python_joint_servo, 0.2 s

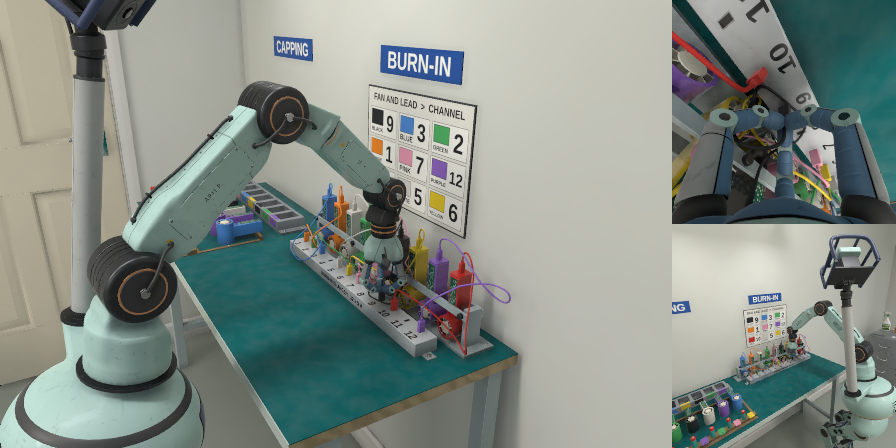R joints -8 33 90 -2 47 -111, 520 77 59, 1 0 -100, -50 87 0, 1, tips 0 -8 131, 8 4 130, -7 5 131. Torso joints 208. Base. Camera -126 -873 683, 45 82 -37, 88 -48 -1
arm.servo_j([-0.141, 0.579, 1.567, -0.033, 0.815, -1.931])
arm.gripper.move(0.001)
arm.move_thumb(0.000, -0.008, 0.131)
arm.move_index(0.008, 0.004, 0.130)
arm.move_middle(-0.007, 0.005, 0.131)
torso.move(0.208)
base.move(0.000, 0.000, 0.000)

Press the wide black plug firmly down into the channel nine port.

arm.servo_j([-0.141, 0.590, 1.561, -0.033, 0.817, -1.931])
arm.gripper.move(0.000)
arm.move_thumb(0.000, 0.003, 0.124)
arm.move_index(-0.005, -0.003, 0.120)
arm.move_middle(0.008, -0.005, 0.119)
